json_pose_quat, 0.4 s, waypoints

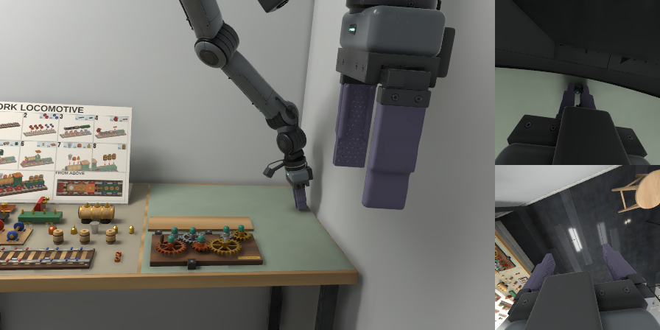R 303 -437 414, 0 0 -100, 0 -100 0, 94. L 421 526 17, 24 4 -97, 14 -99 0, 14. Base. Camera 192 -791 514, 4 96 -28, 100 -2 7
{"right": {"position": [0.303, -0.437, 0.414], "rotation": [0.000, 1.000, 0.000, 0.000], "gripper": 0.094}, "left": {"position": [0.421, 0.526, 0.017], "rotation": [0.010, -0.990, -0.071, -0.124], "gripper": 0.014}, "base": [0.000, 0.000, 0.000]}

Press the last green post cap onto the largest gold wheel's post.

{"left": {"position": [0.421, 0.525, 0.022], "rotation": [0.009, -0.990, -0.071, -0.120], "gripper": 0.000}, "base": [0.000, 0.000, -0.001]}
